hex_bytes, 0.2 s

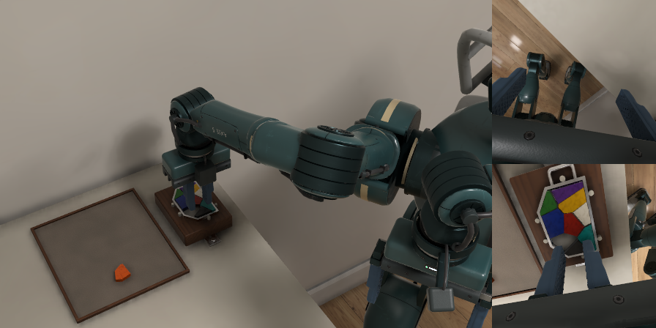R -82 918 888, 0 100 0, 87 0 49, 23. L 217 708 500, 0 100 0, -89 0 45, 110. Base. Camera 984, 0 68 73, 100 0 0

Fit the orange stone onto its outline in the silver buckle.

77A6087D48018028C8AB0800800800800800800000800800800
